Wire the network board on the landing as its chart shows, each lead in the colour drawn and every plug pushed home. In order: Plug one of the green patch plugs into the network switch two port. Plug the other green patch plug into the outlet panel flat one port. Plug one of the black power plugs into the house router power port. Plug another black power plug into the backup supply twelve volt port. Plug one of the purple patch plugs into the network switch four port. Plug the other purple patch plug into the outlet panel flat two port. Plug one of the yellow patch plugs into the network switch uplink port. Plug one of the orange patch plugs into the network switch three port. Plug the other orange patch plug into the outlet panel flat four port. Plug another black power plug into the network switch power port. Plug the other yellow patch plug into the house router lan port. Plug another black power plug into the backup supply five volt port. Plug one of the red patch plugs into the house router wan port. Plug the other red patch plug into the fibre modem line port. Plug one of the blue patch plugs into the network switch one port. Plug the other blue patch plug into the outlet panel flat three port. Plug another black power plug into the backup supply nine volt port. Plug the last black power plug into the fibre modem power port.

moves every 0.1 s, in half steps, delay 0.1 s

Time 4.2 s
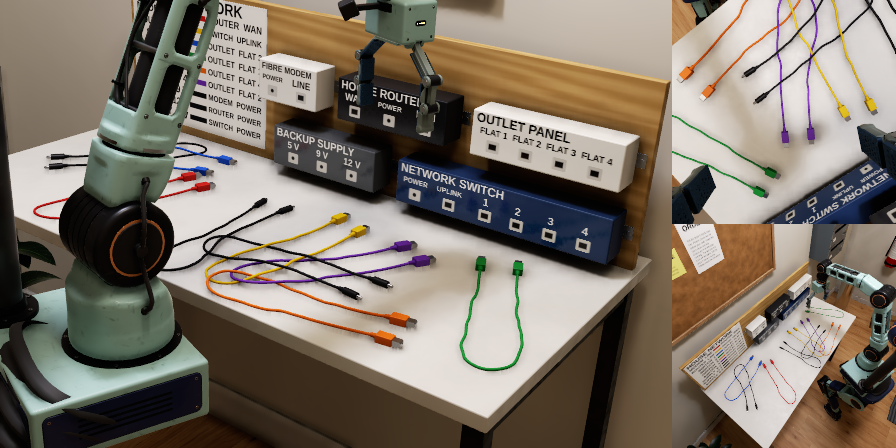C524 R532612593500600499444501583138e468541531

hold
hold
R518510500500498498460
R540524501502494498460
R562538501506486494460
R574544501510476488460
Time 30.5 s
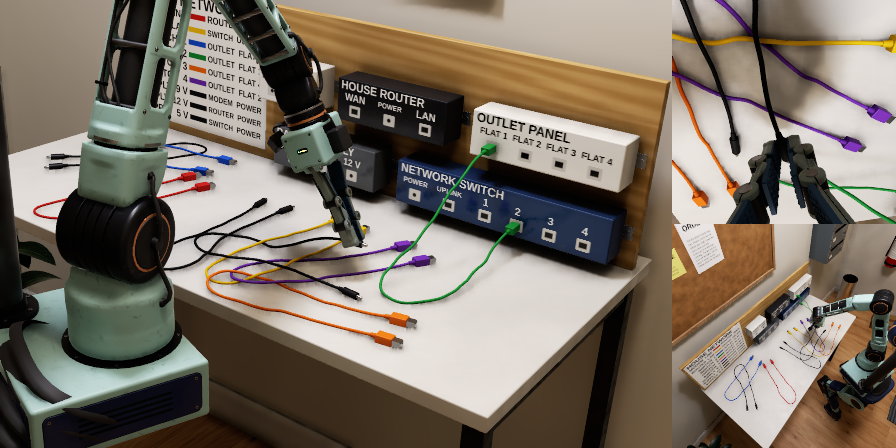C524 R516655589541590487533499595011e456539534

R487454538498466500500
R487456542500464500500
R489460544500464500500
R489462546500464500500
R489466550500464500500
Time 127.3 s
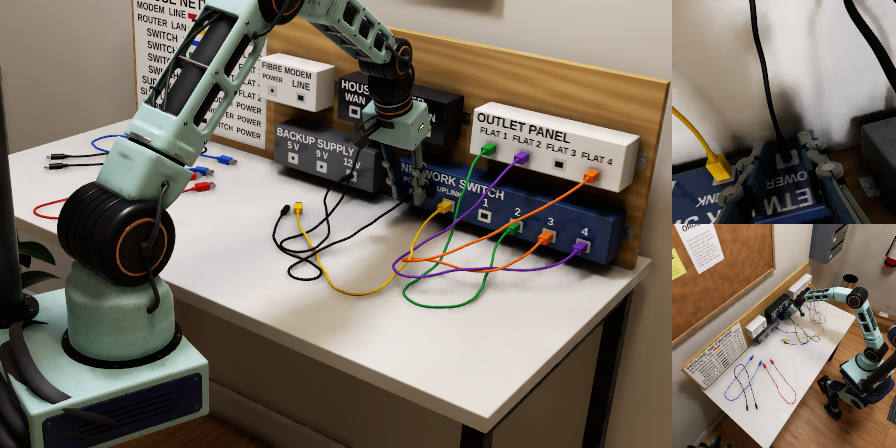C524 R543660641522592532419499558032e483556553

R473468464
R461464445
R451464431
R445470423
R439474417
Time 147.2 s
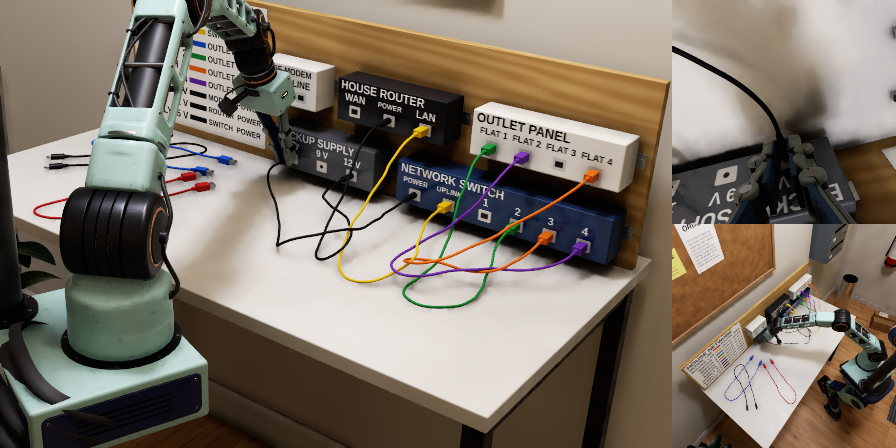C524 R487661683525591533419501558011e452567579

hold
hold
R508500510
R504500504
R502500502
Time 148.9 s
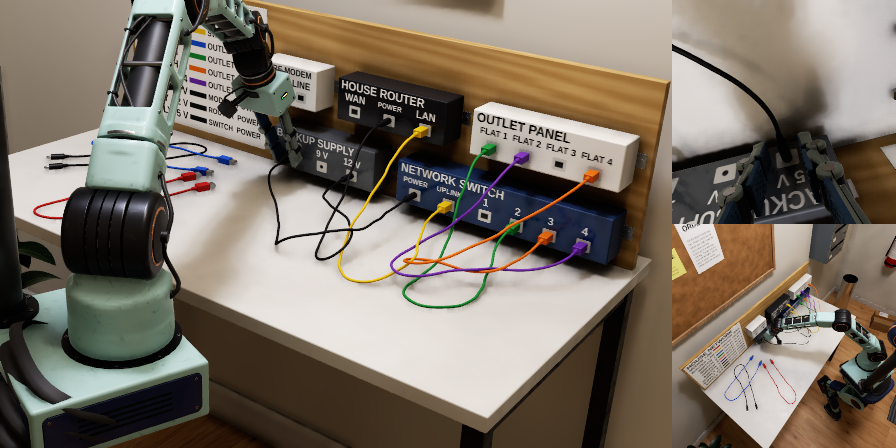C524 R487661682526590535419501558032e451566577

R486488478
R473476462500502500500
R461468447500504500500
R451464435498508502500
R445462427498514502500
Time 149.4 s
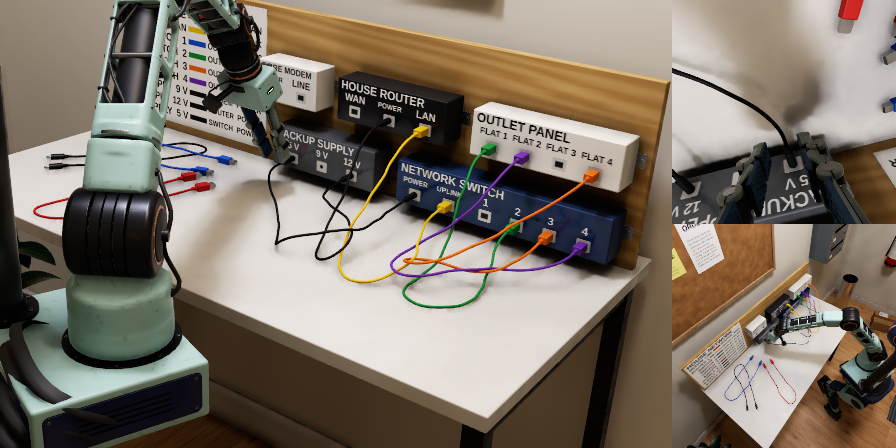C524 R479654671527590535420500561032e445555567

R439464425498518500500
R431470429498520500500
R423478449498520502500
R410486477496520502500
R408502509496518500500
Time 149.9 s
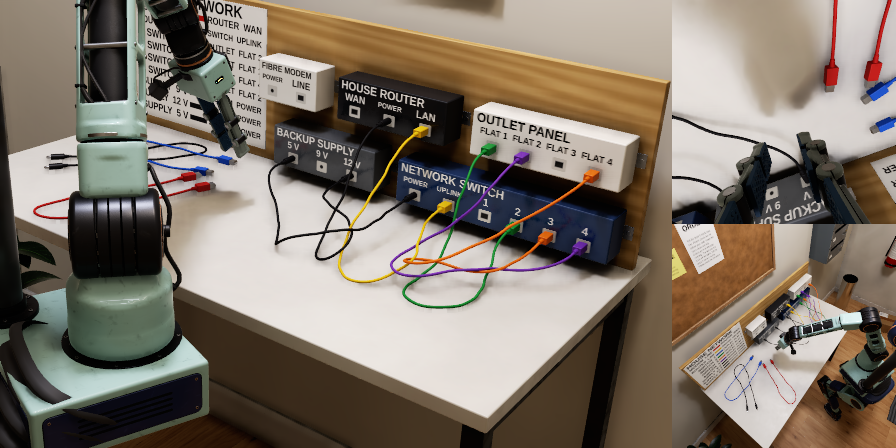C524 R459646656531590529432500573032e434547555

R415522535498518500500
R441542545498518500500
R475556546500516502500
R501556538500512502500
R514542526
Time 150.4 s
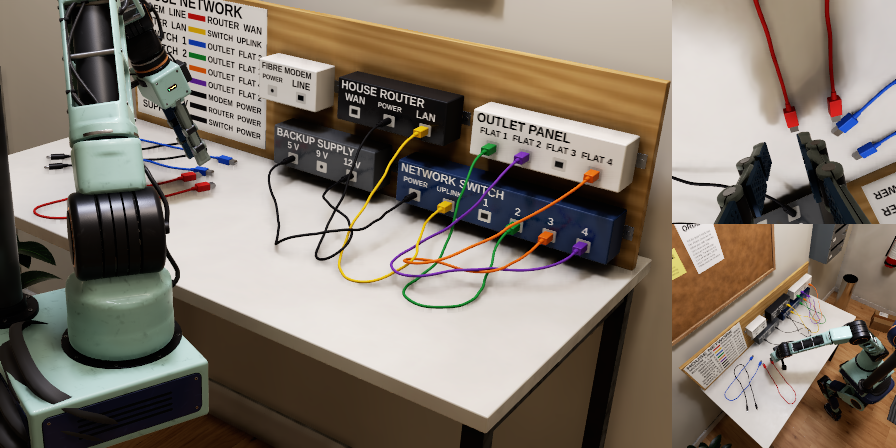C524 R446656665535591523444501583032e426557566

R510526516502502500500
hold
R500500502
hold
hold
R496518502500498500500
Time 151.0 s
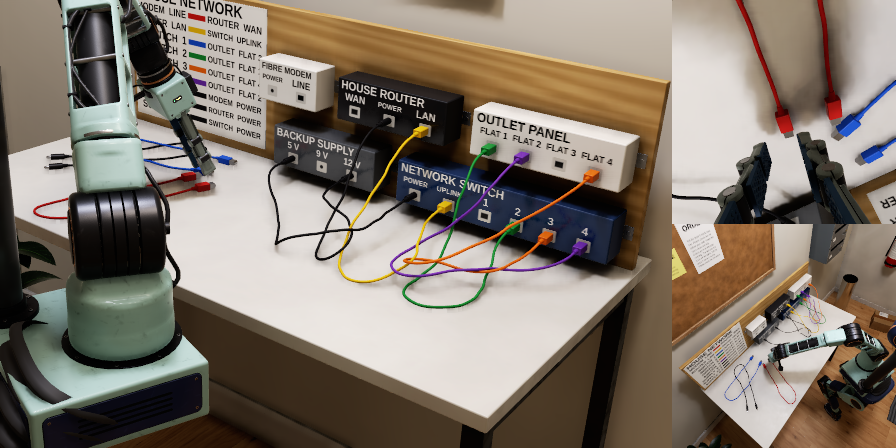C524 R448660668536590523445500584032e426562571

R492536504500496502500
R492544504
R498540502
R500530500
R500518500
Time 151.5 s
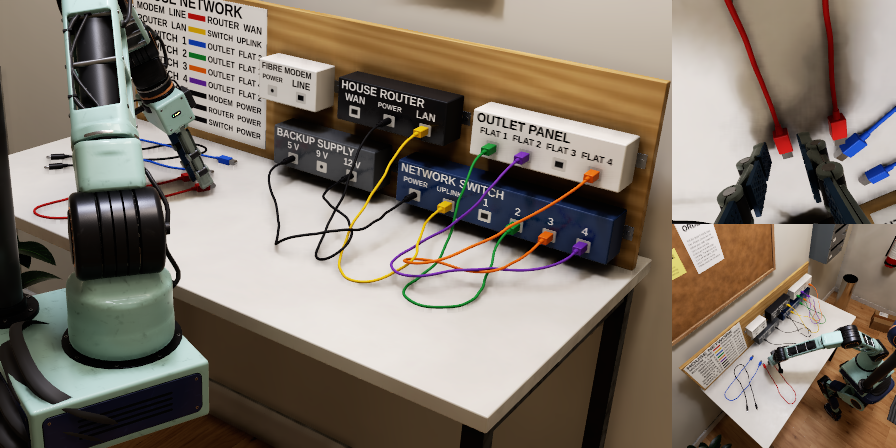C524 R446669669535591524444500583032e425565574

hold
R500504500
hold
R500504500500500500500
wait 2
R500504500500500500468
hold
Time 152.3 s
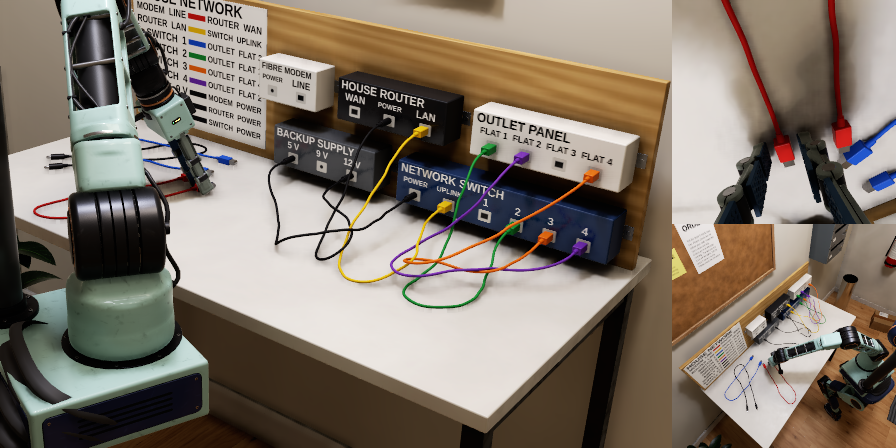C524 R446671669535591524444500583032e424565575

hold
hold
hold
hold
hold
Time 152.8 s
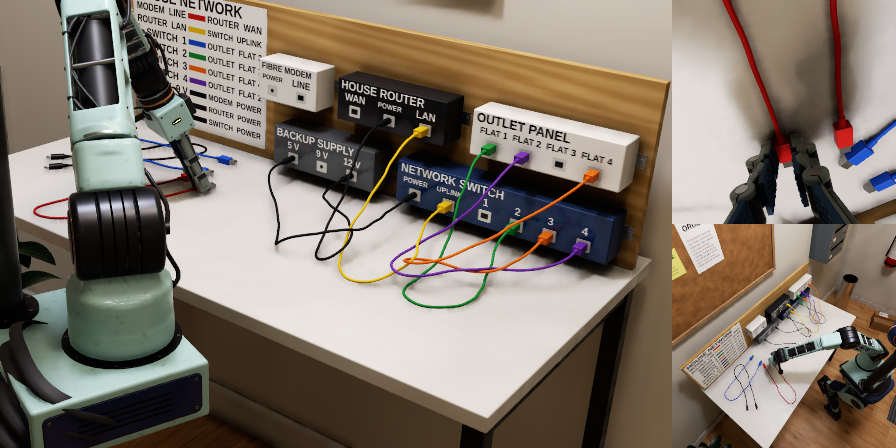C524 R447671669535591524444500583015e424565575

hold
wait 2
R498482500
R500458498
R512434492500496500500
R524422482500492500500
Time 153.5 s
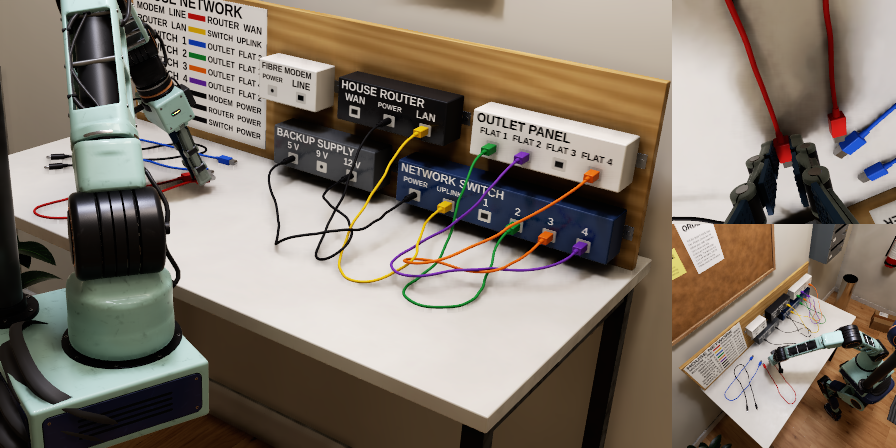C524 R447665669535591524443500582015e425564573

R540422469500490500500
R557424457500490500500
R569436449498488500500
R575446445498488500500
R577456443500488498500
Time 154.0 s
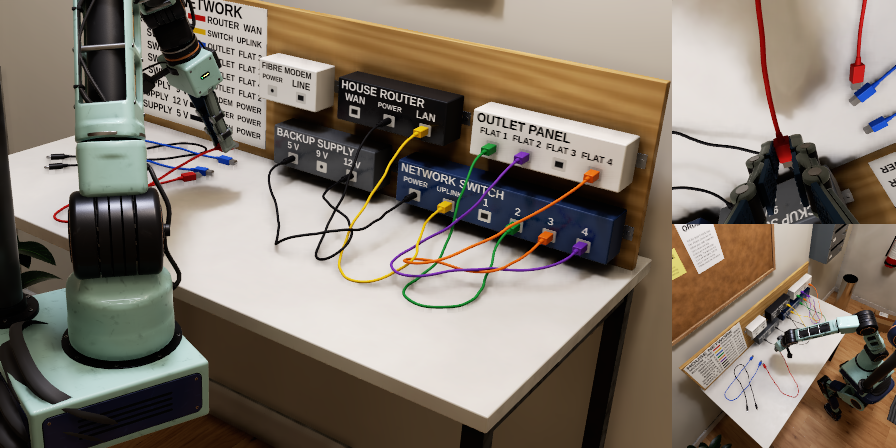C524 R463644657531591528434499575015e436547555

R579462441500488498500
R581464445500488500500
R587464451498488500500
R593464465500488500500
R594470485500488498500
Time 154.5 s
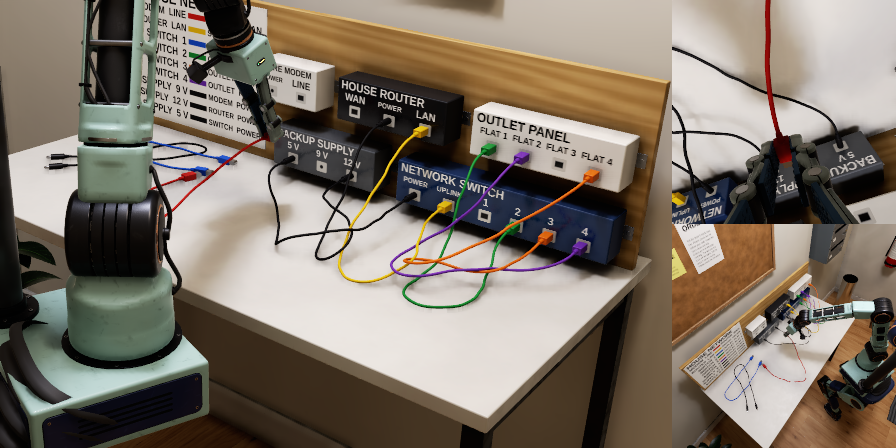C524 R486634643528590532425499567015e446540540

R598476513500488498500
R591484537500490498500
R577492553500490498500
R559496557502492498500
R541500549
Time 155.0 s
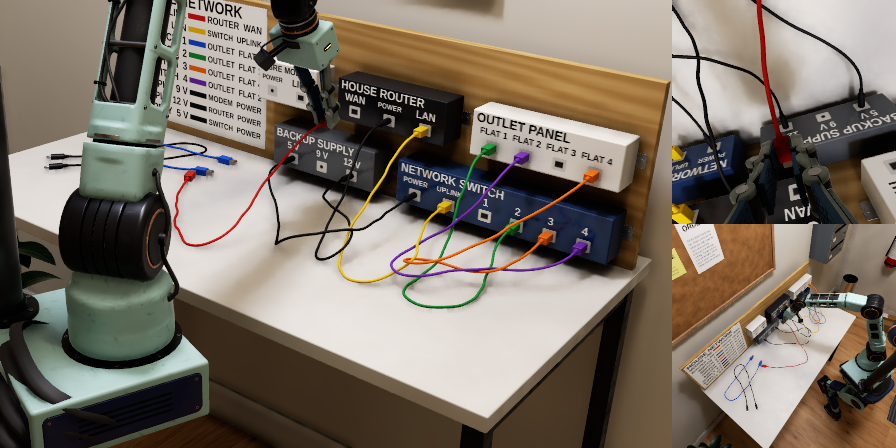C524 R508630652525590534419500559015e455545550

R528500534
R512500518
hold
hold
R500500500500498500500
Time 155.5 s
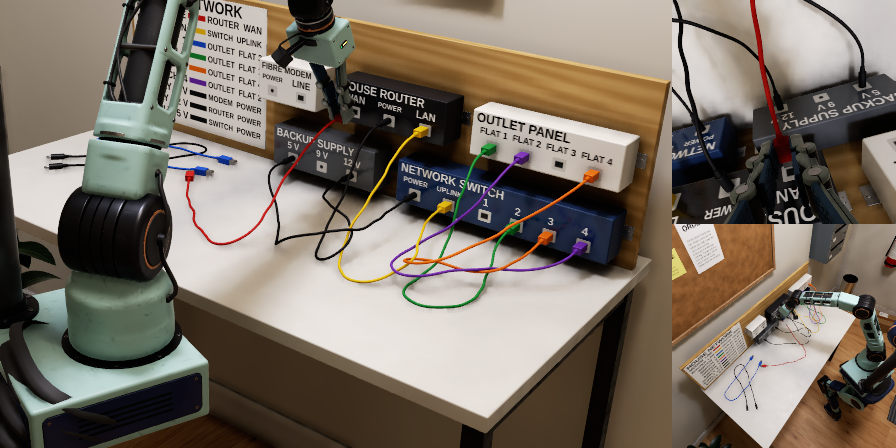C524 R512630657526590535419500559015e457548554

hold
hold
R502500504
R506498510500502500500
R508500512
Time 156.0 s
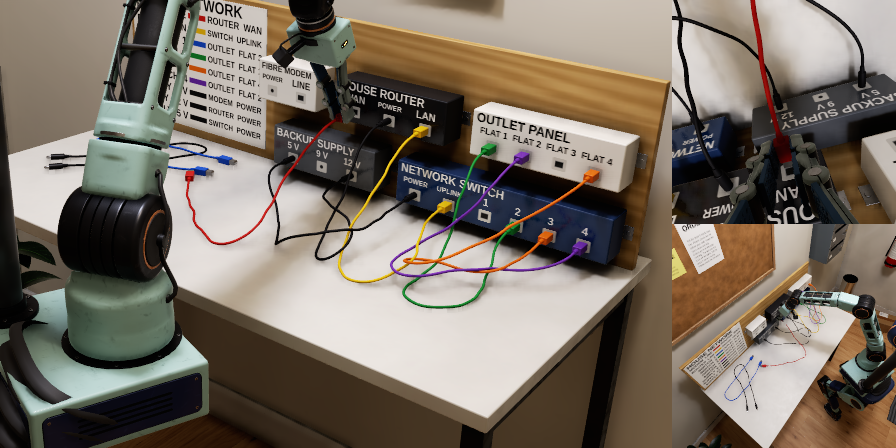C524 R513630658526590535419500559015e458548555

R506500510
R506500508500500498500
R506498506
R506500506
R506500508
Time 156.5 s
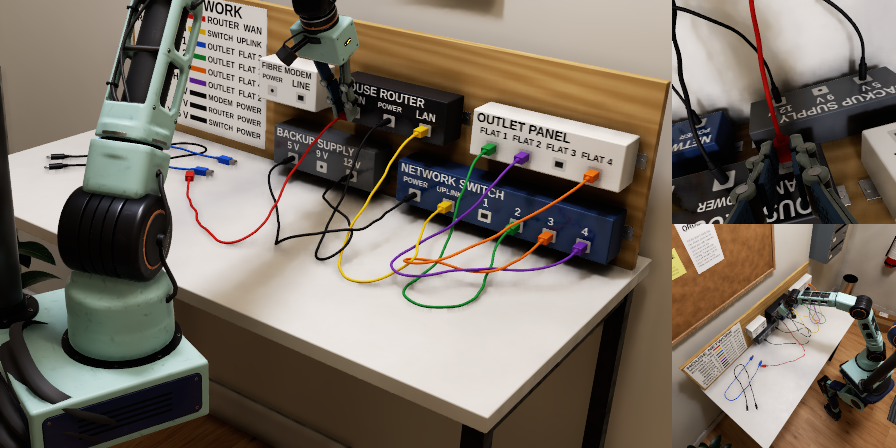C524 R514630660526590535419501559015e459550558

hold
hold
hold
R508500508
R512500514
R512500516
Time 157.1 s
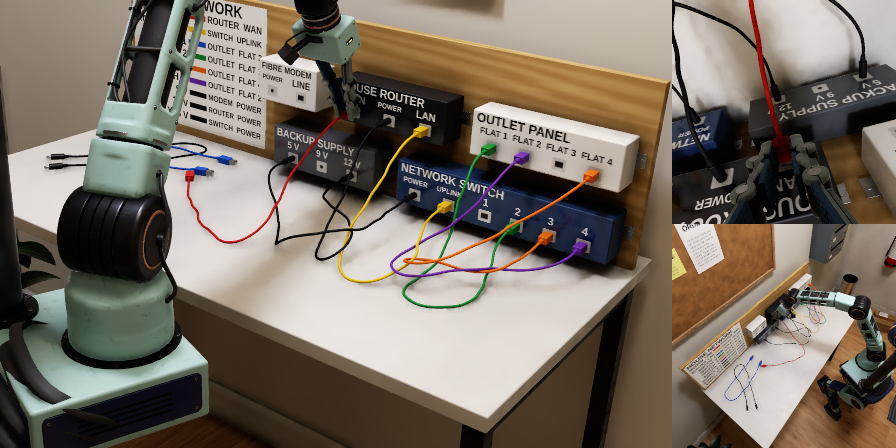C524 R515630661526590534419501559015e459551559

R514502518
R514502518
hold
R510502512
hold
R506502508
R502502504
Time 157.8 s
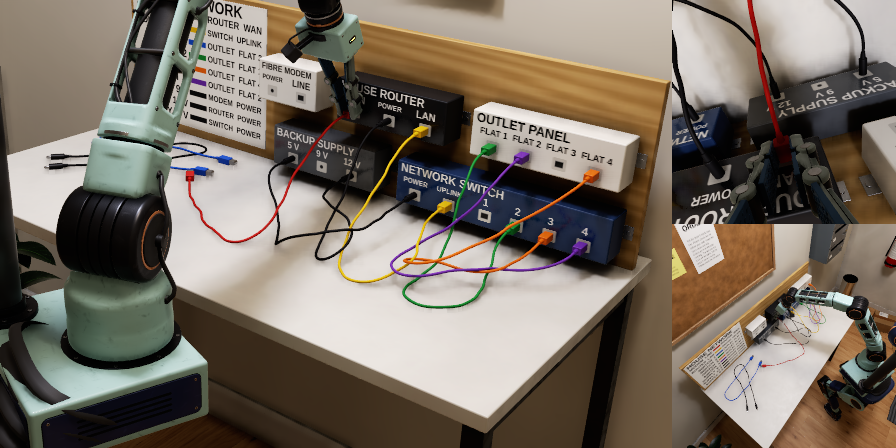C524 R516630662526591534419501559015e460552560

R500502500
R498502498
hold
hold
R498500498
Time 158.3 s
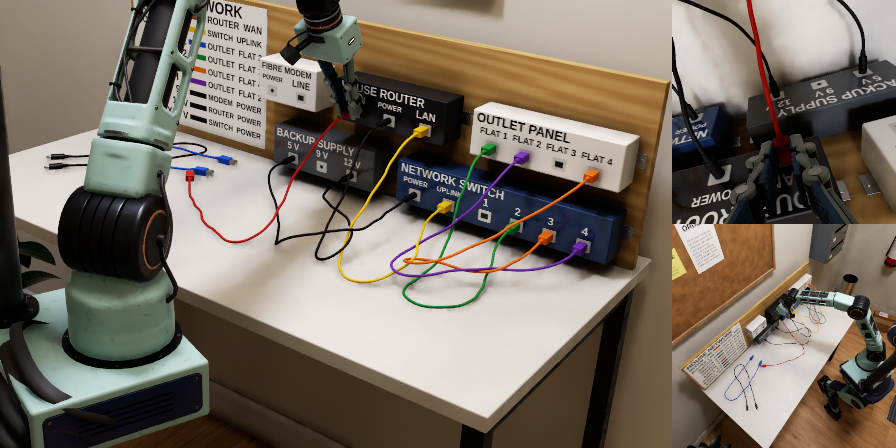C524 R516630662527590535419501559015e459551559

hold
hold
R498500498500500502517
hold
hold
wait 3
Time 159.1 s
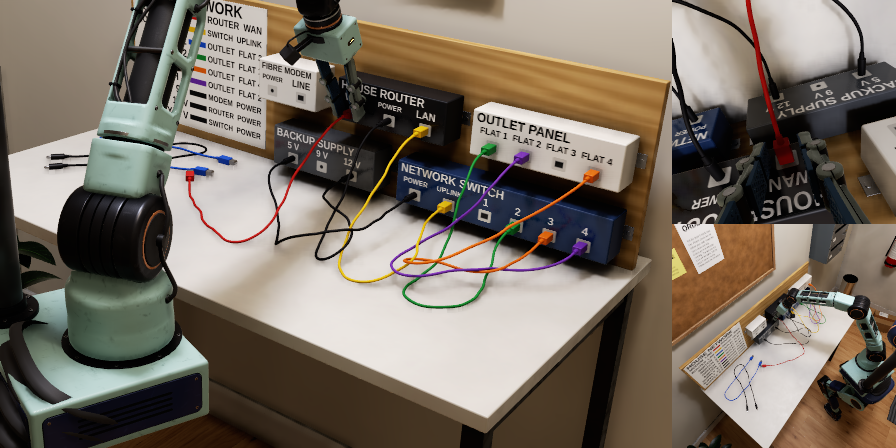C524 R515630662526590535419500559032e460551559

R496492494
R488480482
R476464466500498500500
R463458449500494500500
R449466439498490500500
R435482433498484500500
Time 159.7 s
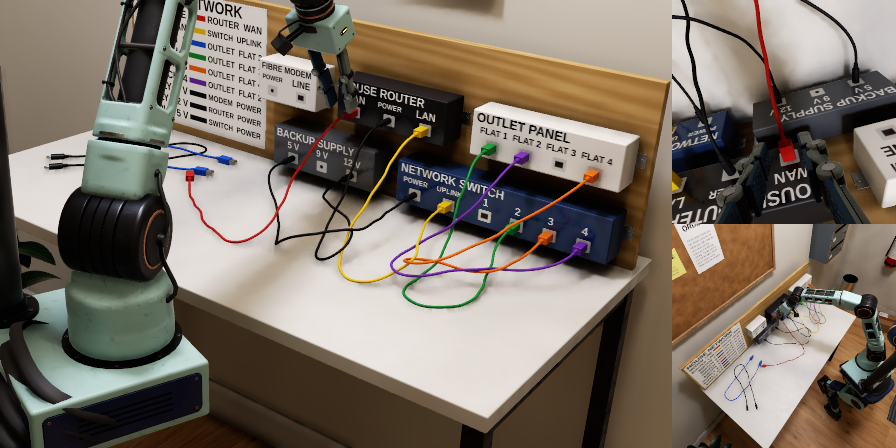C524 R509622653525590536417500556032e455543546

R421502457498480500500
R412520495498478502500
R406534529498476502500
R411538545498476502500
R415538551498478500500e487512540
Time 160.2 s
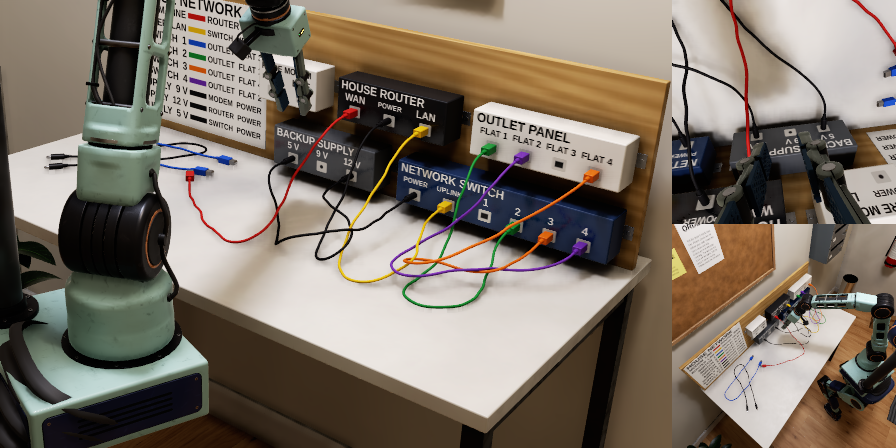C524 R486626650517590540408500539032e450541541

R417538557500478500500e485516544
R417536557500476502500
R419538557500476502500
R421538557500478502500
R421542557500478500500
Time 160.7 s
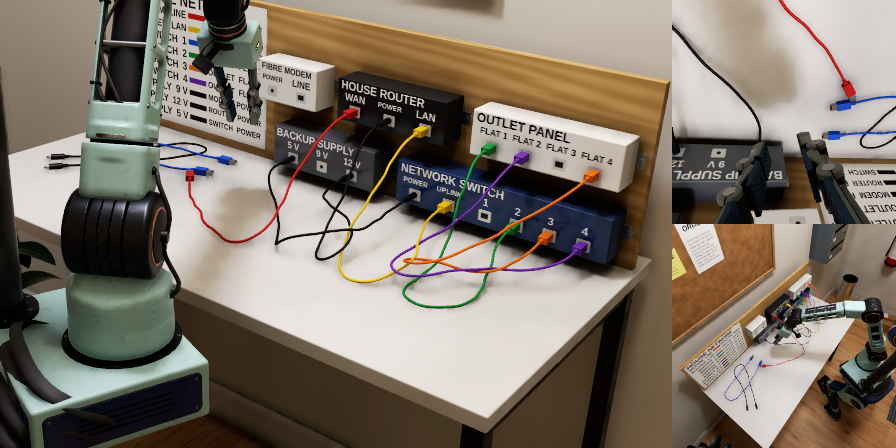C524 R463636665508591541402500518032e447547554

R423546555502478500500
R427554551502478502500
R441562543500478502500
R458568533500480500500
R474562520502486500500
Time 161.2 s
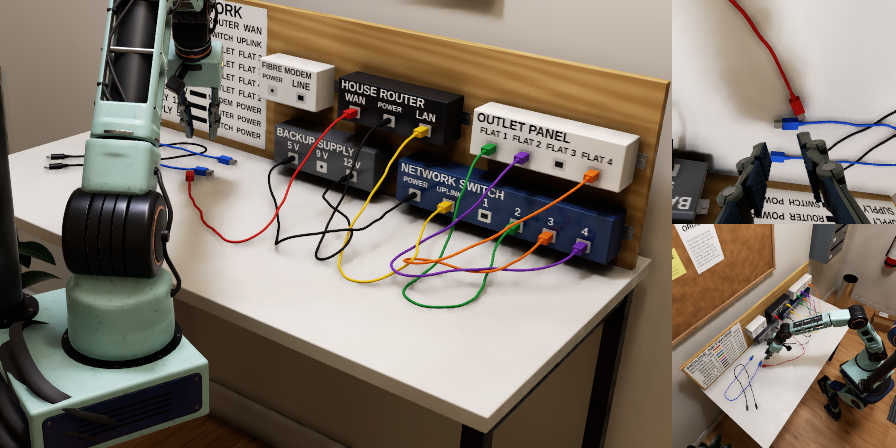C524 R445651679499591541400500497032e446557569

R490548508502492500500
R498530500502496502500
hold
R502502498
hold
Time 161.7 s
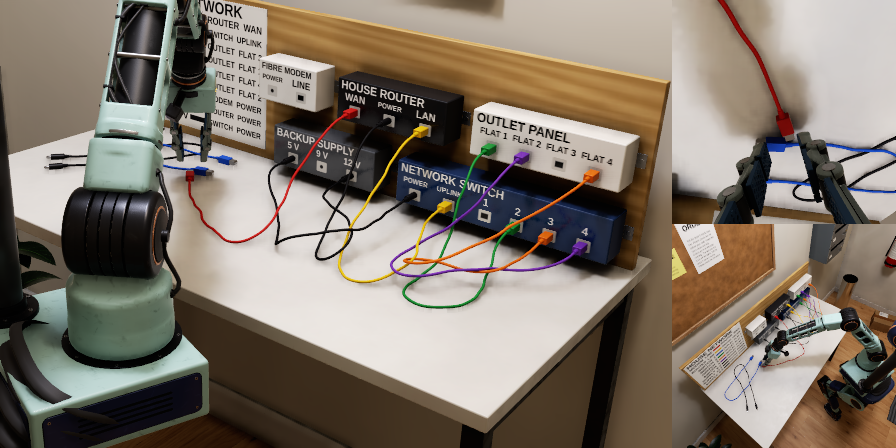C524 R442660680496591542400499492032e447559571

hold
R496518502500496498500
R490536504500494498500
R492544504
R498540502
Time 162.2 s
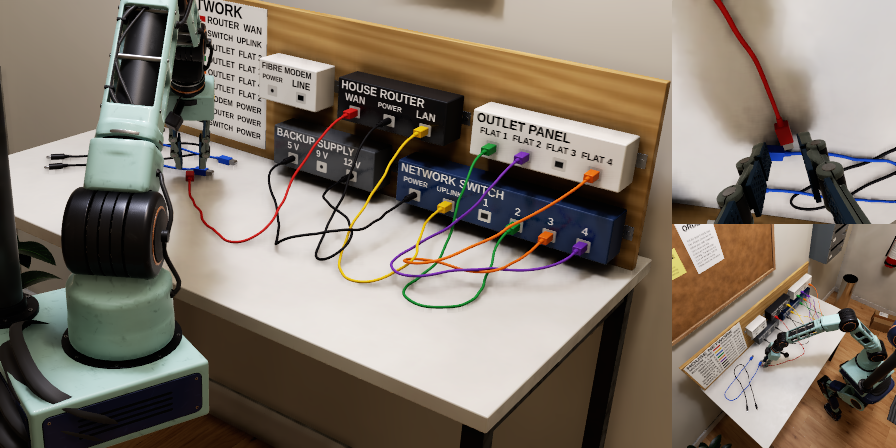C524 R441667681496591542401500489032e447561574

R500528500
R500518500
hold
hold
hold
R500502500498500500468
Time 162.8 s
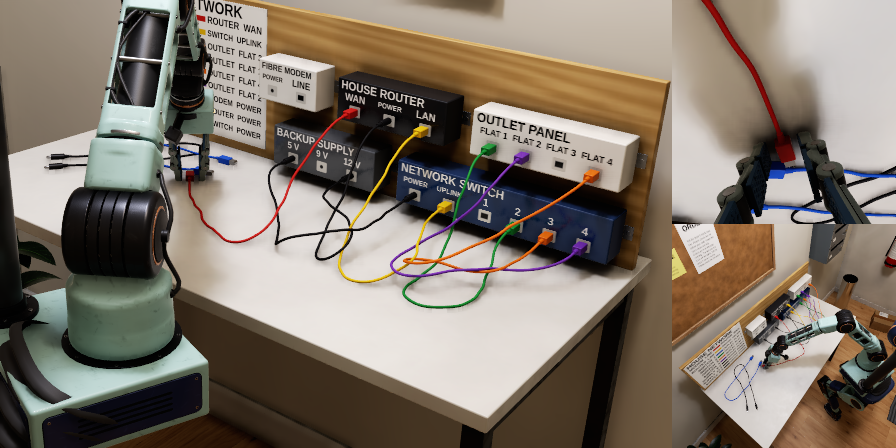C524 R441671681496591542401500489032e447563575

hold
R500502500500500500500
hold
R500502500
hold
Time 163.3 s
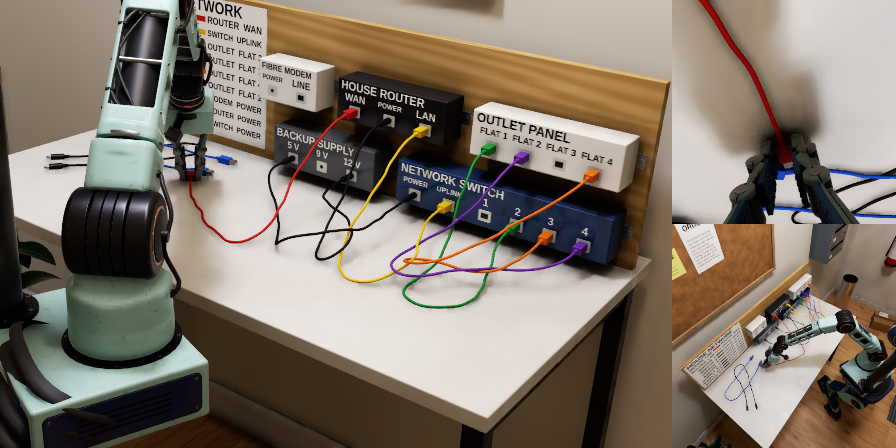C524 R441671681496591542401500489015e447563575

hold
hold
R500482500
R500460498500502500500
R506436492500508500500
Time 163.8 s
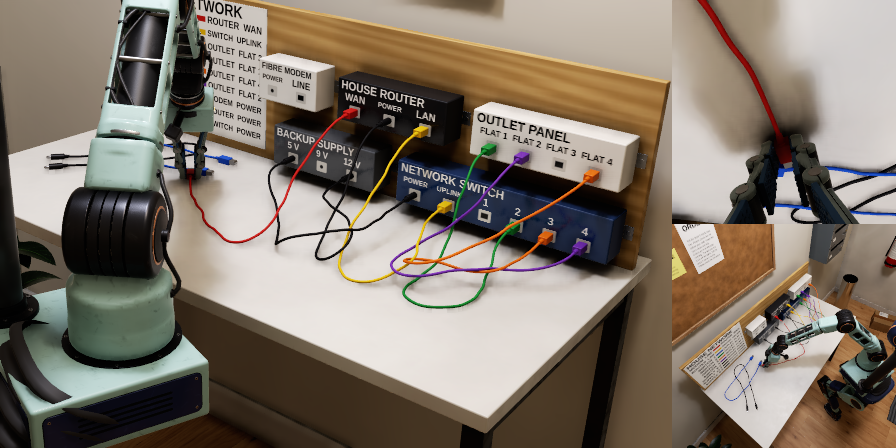C524 R441667681496591542401500490015e447561574

R512424486500516500500
R524420472500524500500
R535420460500528500500
R545428451500530500500
R553436445498532500500
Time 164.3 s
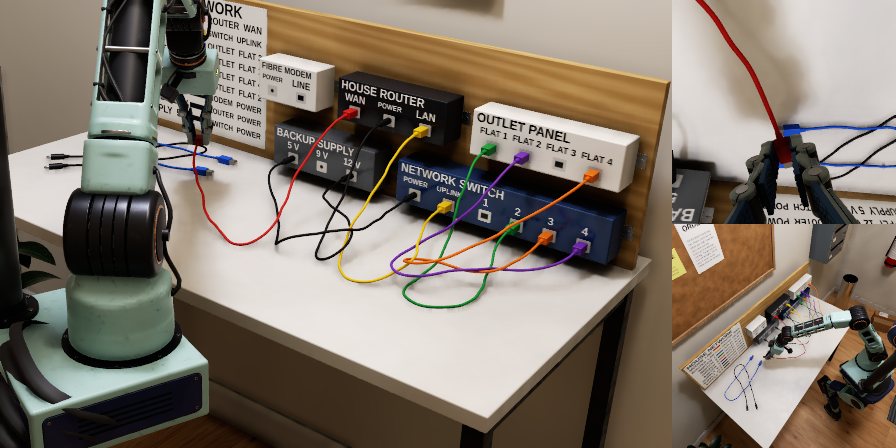C524 R449646672505590543401500512015e444550560

R561444441498532498500
R567450445500532498500
R577454461500532500500
R584458483498532500500
R588470515498532500500
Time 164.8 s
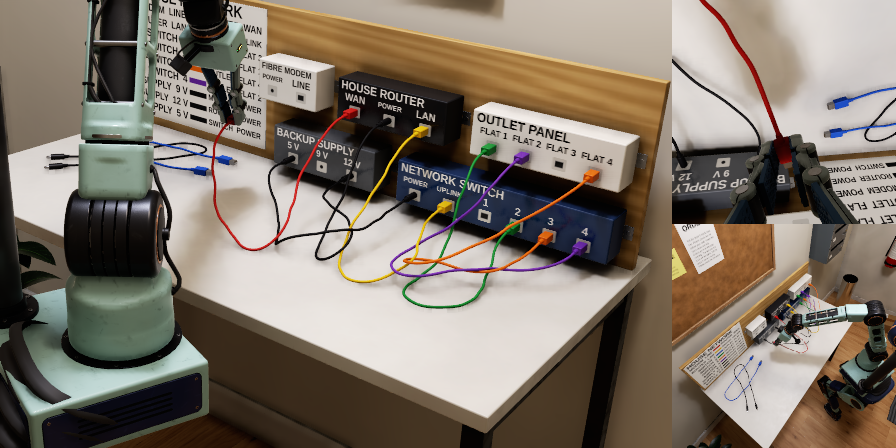C524 R468632660518590539409500541015e444544549

R581482541500530498500
R567492555500524498500
R553496557502518498500
R537500547502510498500
R522502532e502522532
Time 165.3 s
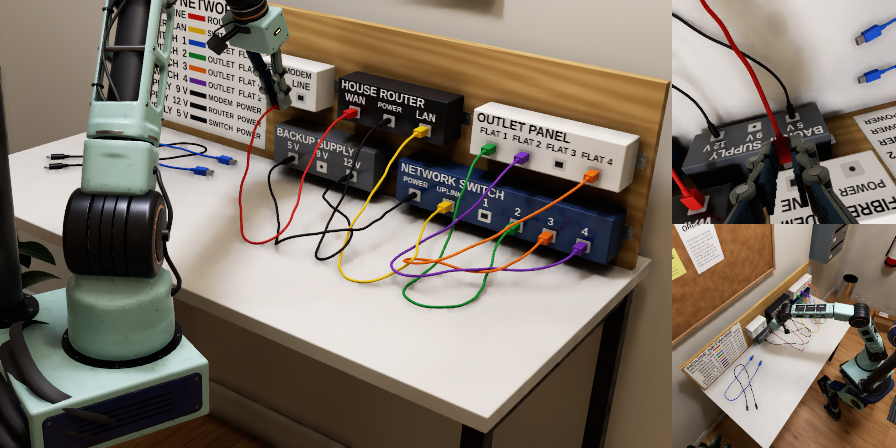C524 R485630673526590534419501558015e447553564

R512498518e498512516
hold
hold
hold
R504502506
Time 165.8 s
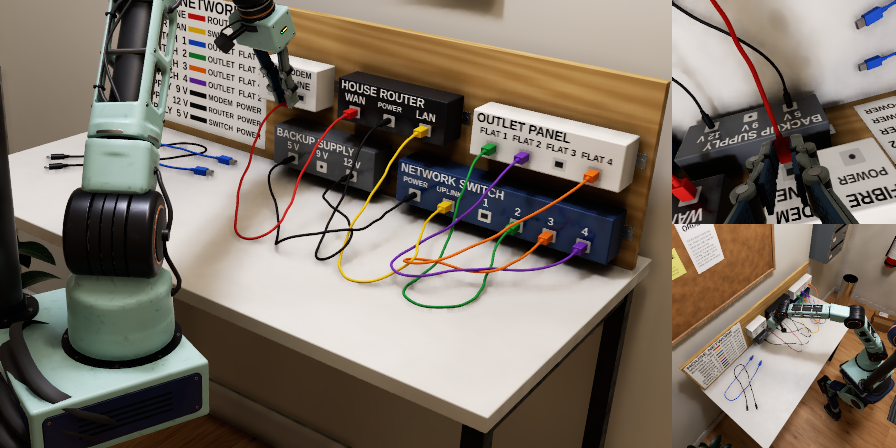C524 R486629675526590535419501558015e447554566

R508504512
R508504512
R506500510
R506498508
R506500508
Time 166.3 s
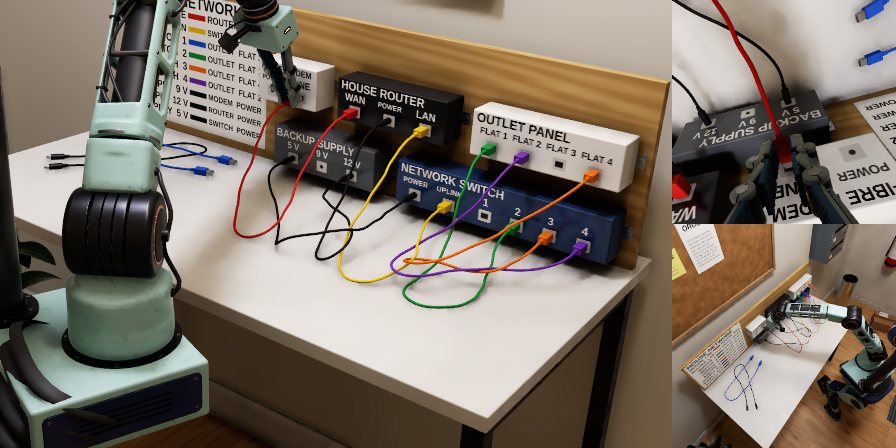C524 R488630678526590535419501558015e448557569

R506500508
R506502508
R504502506
R502502506502500500500
hold
